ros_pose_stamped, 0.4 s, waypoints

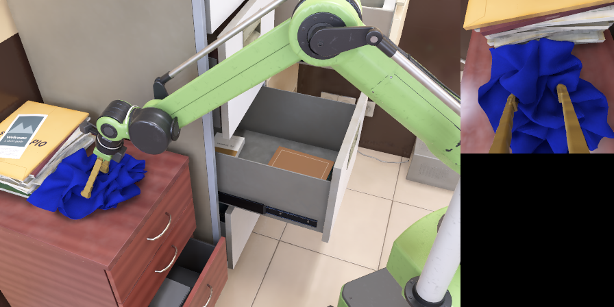R 636 782 248, 27 36 -89, 79 -62 -1, 86. Camera -339 740 1112, 71 -26 -66, -37 -93 -3
pose: {position: {x: 0.6361, y: 0.7819, z: 0.2477}, orientation: {x: -0.875, y: -0.425, z: -0.207, w: 0.105}}
gripper: {position: 0.0861}

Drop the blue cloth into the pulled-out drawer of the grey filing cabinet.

pose: {position: {x: 0.6359, y: 0.7809, z: 0.2490}, orientation: {x: -0.875, y: -0.426, z: -0.206, w: 0.101}}
gripper: {position: 0.0662}
